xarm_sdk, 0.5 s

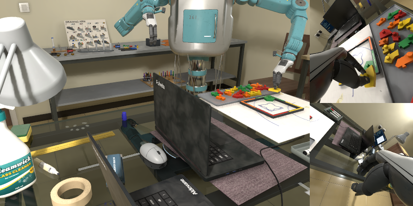R 439 -230 290, 0 0 -100, 97 26 0, 31, tips 15 24 124, 24 70 125, 6 70 125. L 383 408 65, 0 0 -100, -83 55 1, 2, tips 15 -33 125, 16 -56 126, 6 -44 71. Base. Camera 1711 6 469, -91 -16 -37, -17 99 -1
right.set_servo_cartesian([438.7, -229.6, 289.7, -180.0, 0.0, 104.8])
right.set_gripper_position(279)
right.move_thumb(15.2, 23.8, 124.0)
right.move_index(23.6, 70.3, 124.9)
right.move_middle(6.1, 70.3, 125.0)
left.set_servo_cartesian([382.6, 407.8, 64.9, 179.7, 0.0, -123.5])
left.set_gripper_position(20)
left.move_thumb(15.4, -32.9, 124.9)
left.move_index(16.0, -56.3, 125.5)
left.move_middle(6.4, -44.0, 71.0)
base.move(0.0, 0.0, 0.0)

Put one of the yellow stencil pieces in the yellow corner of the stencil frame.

right.set_gripper_position(282)
right.move_thumb(15.3, 23.6, 123.9)
right.move_index(23.6, 70.4, 124.9)
right.move_middle(6.1, 70.3, 124.9)
left.set_servo_cartesian([453.1, 427.7, 65.1, 180.5, 0.0, -87.8])
left.set_gripper_position(0)
left.move_thumb(15.9, -36.7, 124.0)
left.move_index(16.7, -52.5, 125.0)
left.move_middle(6.4, -43.9, 70.8)
base.move(-0.1, -0.1, 0.0)
